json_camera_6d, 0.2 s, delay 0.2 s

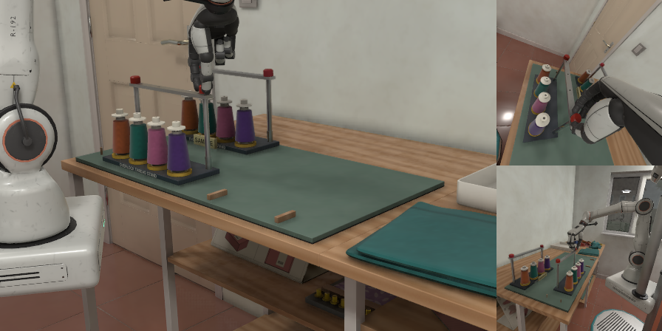R -99 -184 1506, 0 96 28, -22 -28 94, 18, tips 21 47 176, 34 86 177, 8 86 177, -15 61 79, -31 60 72. Base. Camera 466, -3 -96 -28
{"arm": {"position": [-0.099, -0.184, 1.506], "rotation": [-0.976, 0.066, -0.208, -0.218, -0.275, 0.936], "gripper": 0.018, "thumb": [0.021, 0.047, 0.176], "index": [0.034, 0.086, 0.177], "middle": [0.008, 0.086, 0.177], "ring": [-0.015, 0.061, 0.079], "little": [-0.031, 0.060, 0.072]}, "base": [0.000, 0.000, 0.000]}

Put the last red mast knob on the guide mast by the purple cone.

{"arm": {"position": [-0.100, -0.184, 1.506], "rotation": [-0.958, -0.067, 0.280, 0.287, -0.288, 0.913], "gripper": 0.003, "thumb": [0.021, 0.055, 0.174], "index": [0.033, 0.082, 0.176], "middle": [0.008, 0.082, 0.176], "ring": [-0.015, 0.061, 0.079], "little": [-0.030, 0.059, 0.072]}, "base": [0.000, 0.000, 0.000]}
